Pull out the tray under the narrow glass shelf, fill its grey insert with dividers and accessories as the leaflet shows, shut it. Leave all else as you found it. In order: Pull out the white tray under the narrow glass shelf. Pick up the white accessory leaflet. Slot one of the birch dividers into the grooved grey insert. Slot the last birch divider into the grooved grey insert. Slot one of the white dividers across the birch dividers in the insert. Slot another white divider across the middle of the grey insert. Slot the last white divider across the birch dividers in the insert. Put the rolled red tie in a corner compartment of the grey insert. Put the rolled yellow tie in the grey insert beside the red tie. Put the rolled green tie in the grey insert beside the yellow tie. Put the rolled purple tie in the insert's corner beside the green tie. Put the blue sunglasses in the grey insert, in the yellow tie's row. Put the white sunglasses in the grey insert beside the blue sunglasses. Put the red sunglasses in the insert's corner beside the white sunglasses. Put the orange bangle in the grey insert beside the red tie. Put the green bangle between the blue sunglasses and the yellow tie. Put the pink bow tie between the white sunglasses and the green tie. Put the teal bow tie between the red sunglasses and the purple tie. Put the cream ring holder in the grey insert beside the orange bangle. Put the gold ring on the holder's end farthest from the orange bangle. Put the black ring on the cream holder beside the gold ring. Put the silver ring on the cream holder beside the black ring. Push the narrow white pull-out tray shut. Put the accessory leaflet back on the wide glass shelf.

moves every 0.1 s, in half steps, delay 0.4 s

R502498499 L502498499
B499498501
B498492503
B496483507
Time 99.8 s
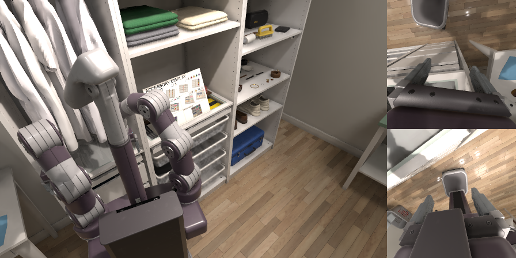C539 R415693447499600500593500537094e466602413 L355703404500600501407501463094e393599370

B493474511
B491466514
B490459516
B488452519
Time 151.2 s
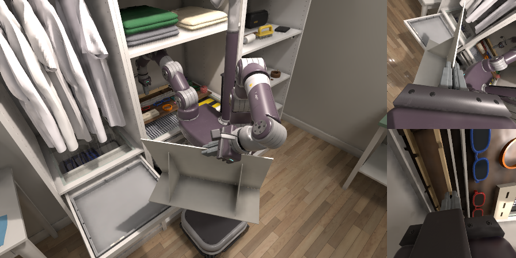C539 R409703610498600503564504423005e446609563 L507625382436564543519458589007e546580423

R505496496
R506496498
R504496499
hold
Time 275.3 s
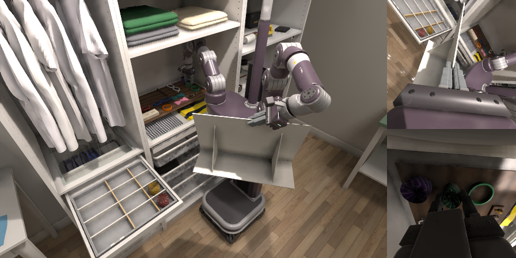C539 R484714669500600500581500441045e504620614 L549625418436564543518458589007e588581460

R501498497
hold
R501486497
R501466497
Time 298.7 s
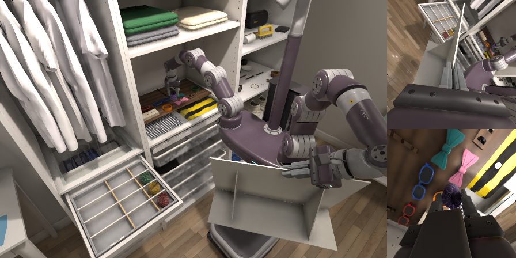C539 R459699597499599513599503489045e500613541 L563625361436564544519458589007e602581402

R540496371499484498500
R539496369497484497500
R538500372495482497500
R538502372496482499500
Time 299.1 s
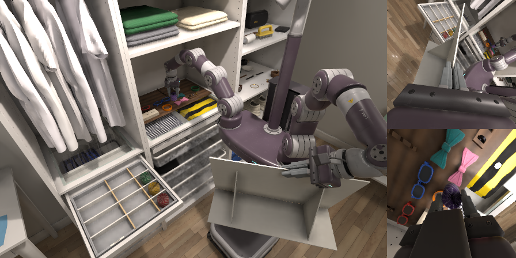C539 R460699593498599513600503492045e501610539 L563625360436564544519458589007e602581401

R538502372497482499500
R534500373497482497500
R525502372497482497500
R514506369495482497500
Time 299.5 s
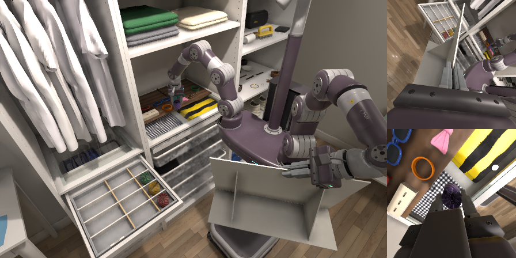C539 R468699566497599513600502504045e507596523 L563625360436563544519458589007e602581402

R497510370496482499500
R483514371496482499500
R467518374497480499500
R452518381496480499500
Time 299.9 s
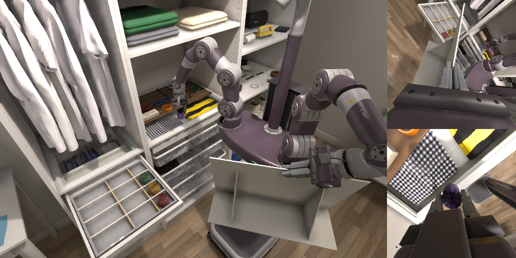C539 R475700535497599513598501519045e514589505 L563625360436563544519458589007e602581402

R440522387496482499500
R428522391496482501500
R421522395496480501500
R417522401496480501500
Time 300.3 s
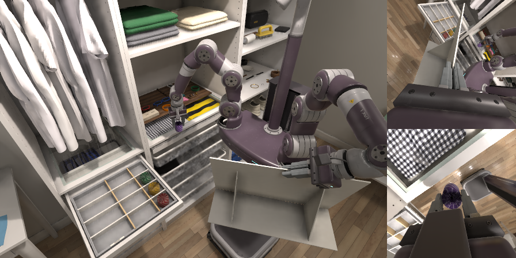C539 R471703511496599512595500531045e512589497 L563625360436563544519458589007e602581402

R412522405496482501500
R407520410498482501500
R399516417498482501500
R394514428497484503500
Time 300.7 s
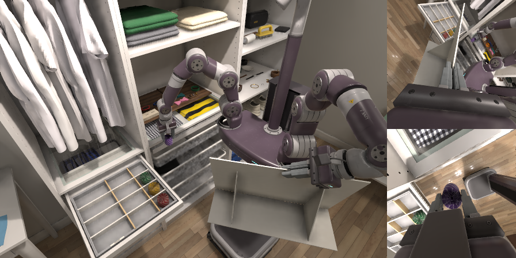C539 R456708487496599510590499543045e500595486 L563625360436564544519458589007e602581402

R396512441497484503500
R408512457499486503500
R439518474499490503500
R471522489
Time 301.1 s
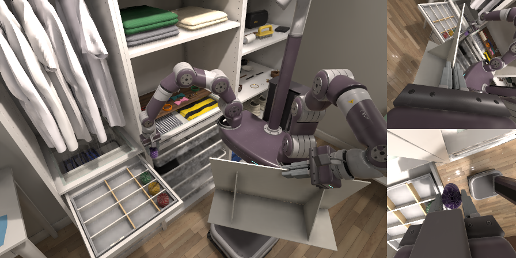C539 R436712468496599509584499555045e487607476 L563625360436564544519458589007e602581402

R491512497
hold
hold
hold
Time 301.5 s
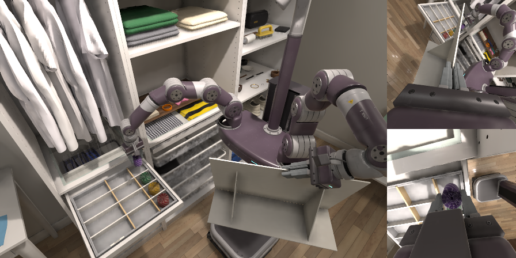C539 R418716458495600508578499563045e477621470 L563625360436564544519458589007e602581402

hold
hold
hold
R503498503
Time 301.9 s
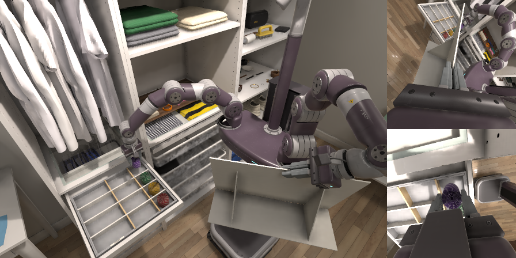C539 R416717458493599508578500563045e476623470 L563625360436564544519458589007e602581402

hold
hold
R501498502
hold
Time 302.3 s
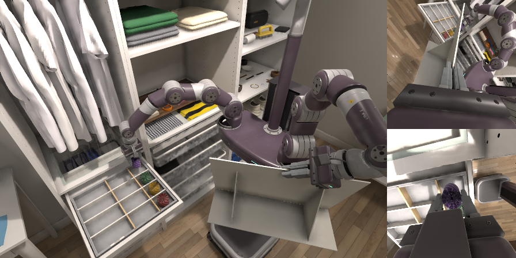C539 R416717458494600508578500563045e476623470 L563625360436564544519458589007e602581402

R503502501
R503520497498500501500
R504538494498498501500
R503540497499498503500
R502536499
R503534501
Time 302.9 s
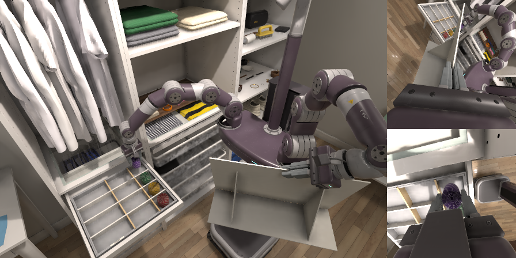C539 R416718458493600507578500563045e476623470 L563625360436564544519458589007e602581402

R503532501
R503520501
hold
hold
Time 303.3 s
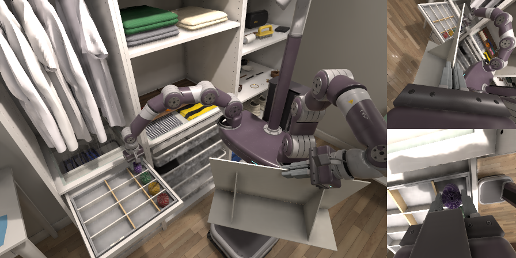C539 R417727457493600507577501564045e474628469 L563625360436564544519458589007e602581402

R501500502
hold
hold
R501500502500500500519
hold
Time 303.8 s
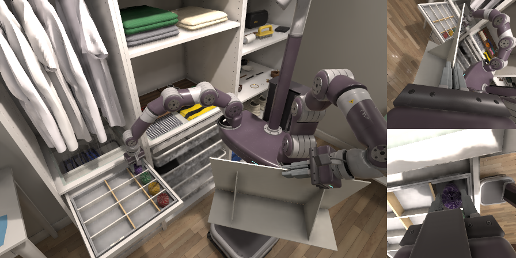C539 R417730457493599507577501564045e473631469 L563625360436563544519458589007e602581402

hold
hold
hold
hold
R503462501
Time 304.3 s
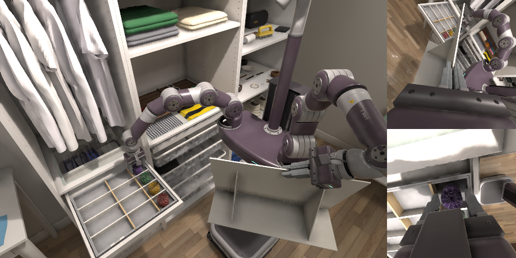C539 R417731457493600507577501564062e473631469 L563625360436563544519458589007e602581402

R510426505498498501500
R547424522500486500500
R590442542501474497500
R612458558501468496500
R615468567501468496489
R608476580503468495500
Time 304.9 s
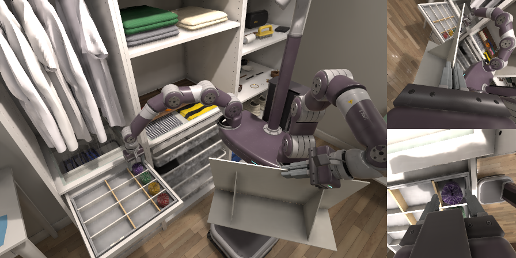C539 R417723457492600506577502564064e475625470 L562625360436564544519458589007e602581402

R601482589502466493500
R596486595502462493500
R594488600503460495500
R591488603503462495500
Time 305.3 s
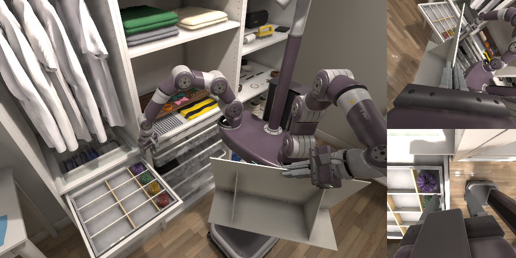C539 R441713470492600505559501581053e492603479 L563625360436564544519458589007e602581402

R588490606503464495500
R582490610503464495500
R575492614503462495500
R562492618504462494500
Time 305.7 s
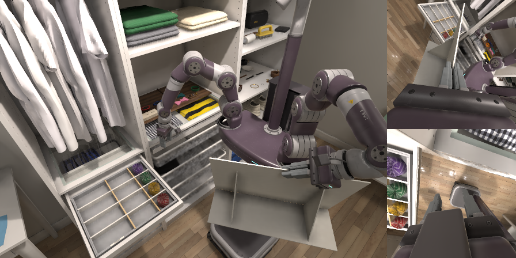C539 R461711490493600504535499594053e503594491 L563625360436564544519458589007e602581402

R548492625504462494500
R530494629503460495500
R517496634503460497500
R500496635505462496500
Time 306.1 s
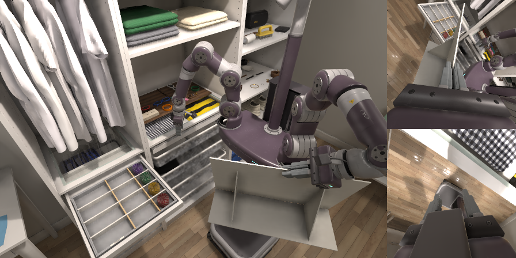C539 R477709514494600503508498600053e512590503 L563625360436563544519458589007e602581402

R487496633505462496500
R474498631503464497500
R465498631503464497500
R463498632503464497500
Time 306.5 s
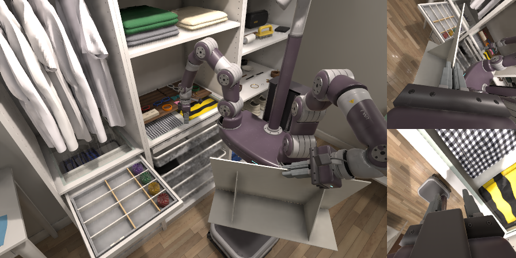C539 R482708538495600502482497598053e513591514 L563625360436564544519458589007e602581402

R465498630504466499500
R465498630504466499500
R466498621504468499500
R478498575502478499500
